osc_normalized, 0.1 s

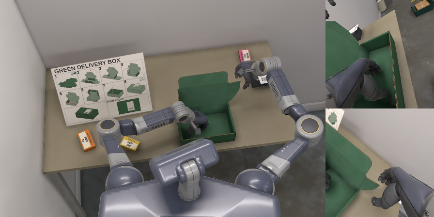R 660 -224 1035, -11 13 -99, 93 36 -6, 52, tips 16 13 124, 21 80 126, 4 80 125, -12 80 121, -28 83 109. L 513 -34 848, -9 11 -99, -58 80 14, 52, tips 15 -13 124, 21 -81 126, 4 -80 125, -13 -81 122, -27 -83 109. Base. Camera -439 0 2539, 53 6 -84, 5 -100 -5

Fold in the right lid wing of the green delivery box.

[0.000, 0.010, -0.110, -0.001, 0.014, 0.000, -0.09, 0.000, 0.000, 0.000, 0.000, 0.000, 0.000, 0.000, 0.000, 0.000, 0.000, 0.000, 0.000, 0.000, 0.000, 0.000, -0.002, 0.003, -0.054, 0.000, 0.000, 0.000, -0.08, 0.000, 0.000, 0.000, 0.000, 0.000, 0.000, 0.000, 0.000, 0.000, 0.000, 0.000, 0.000, 0.000, 0.000, 0.000, 0.000, 0.000, 0.000]
